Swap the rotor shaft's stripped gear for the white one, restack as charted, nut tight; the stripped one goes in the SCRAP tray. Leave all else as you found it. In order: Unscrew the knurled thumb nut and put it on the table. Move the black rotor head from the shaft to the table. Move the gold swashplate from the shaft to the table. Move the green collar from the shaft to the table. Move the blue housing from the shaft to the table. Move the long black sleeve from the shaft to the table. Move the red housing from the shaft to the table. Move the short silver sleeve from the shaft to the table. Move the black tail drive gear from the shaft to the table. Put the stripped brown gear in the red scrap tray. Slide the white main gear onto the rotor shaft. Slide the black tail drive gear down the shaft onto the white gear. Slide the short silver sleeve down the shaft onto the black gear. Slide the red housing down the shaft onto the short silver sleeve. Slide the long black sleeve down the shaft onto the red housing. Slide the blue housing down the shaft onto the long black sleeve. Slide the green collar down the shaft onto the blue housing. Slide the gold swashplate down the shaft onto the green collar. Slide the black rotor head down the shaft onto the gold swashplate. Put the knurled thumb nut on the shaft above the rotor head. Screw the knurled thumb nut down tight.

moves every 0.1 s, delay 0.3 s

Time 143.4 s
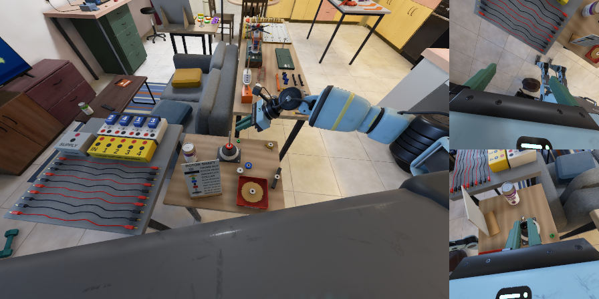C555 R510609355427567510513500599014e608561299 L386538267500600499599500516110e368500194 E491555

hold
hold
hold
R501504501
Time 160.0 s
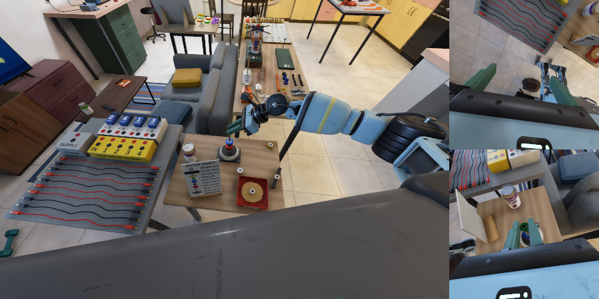C555 R503615355427567510513500599018e603565301 L386539267501600499599500516110e368500194 E491555

R500521500
R500517500
R500514500
R500510500
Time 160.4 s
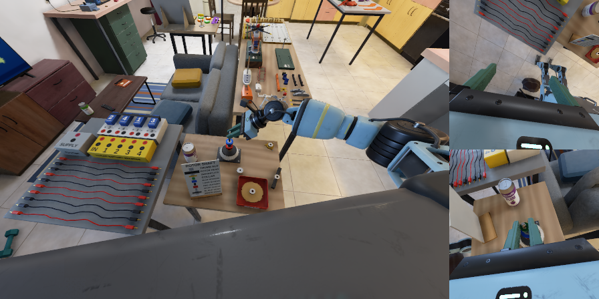C555 R503623355427567509513500599018e601569300 L386539267501600499599500516110e368500194 E491555

hold
hold
hold
hold
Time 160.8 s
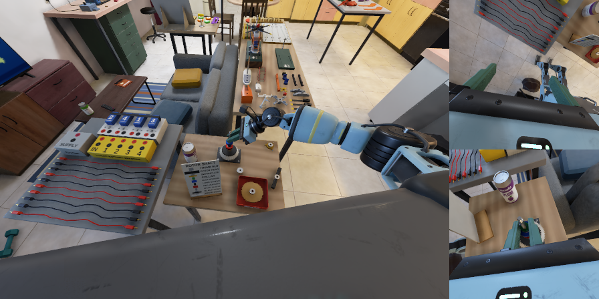C555 R503629355427567509513500599018e600572300 L386539267501600499599500516110e368500194 E491555

R500500500500500500521
hold
hold
hold
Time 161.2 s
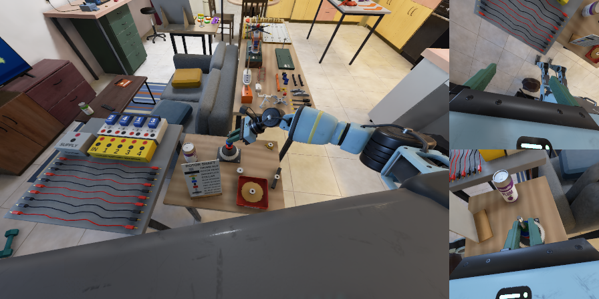C555 R503629355427567510513500599018e600572300 L386539267501600499599500516110e368500194 E491555

R502500500
R509497499
R519494498
R532491497
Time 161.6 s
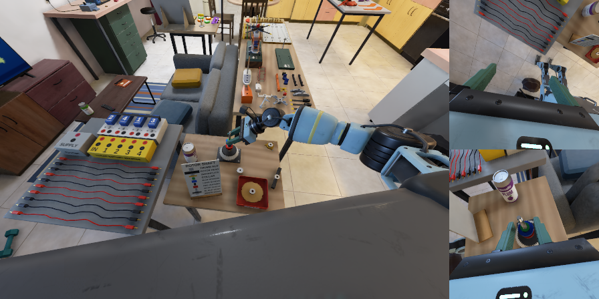C555 R503629355427567510513500599039e600572300 L386539267501600499599500516110e368500194 E491555

R543491498499499498503
R549502505498499488500
R552515512497500477500e504478506
R552524518496500471500e492479514
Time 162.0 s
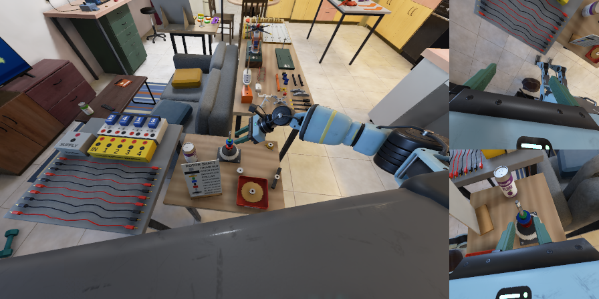C555 R511627355427567510513500599039e606570297 L386539267501600499599500516110e368500194 E491555

R553527520496500469503
R553527520496500469500
R552525521496500470500
R544528517497500473500
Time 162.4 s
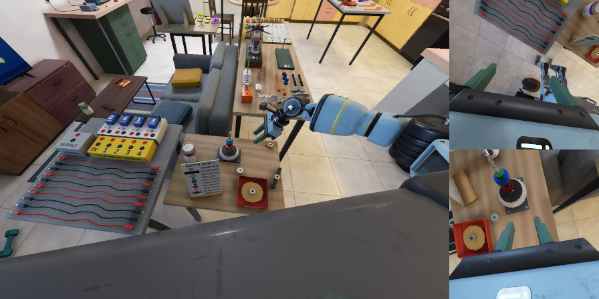C555 R534632359448585506512500599042e610563298 L386538267501600499599500516110e368500194 E491555

R534529513498500478500
R520527508499500487500
R508521503
R501511500
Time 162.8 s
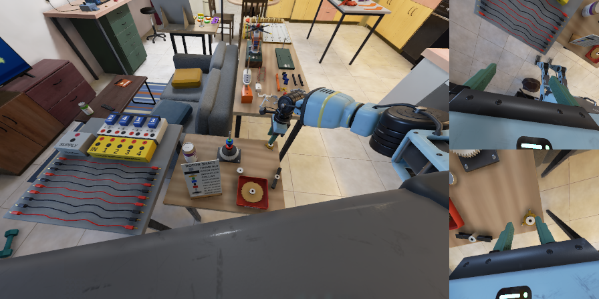C555 R555643367489599501512500599045e599561304 L386538267500600499599500516110e368500194 E491555

R499504500
hold
hold
hold
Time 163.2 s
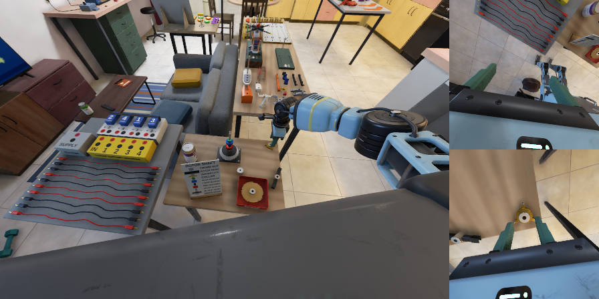C555 R561652369500600500513500599045e593565306 L386538267500600499599500516110e368500194 E491555

R500508500
R499516500
R499518500
R499514500
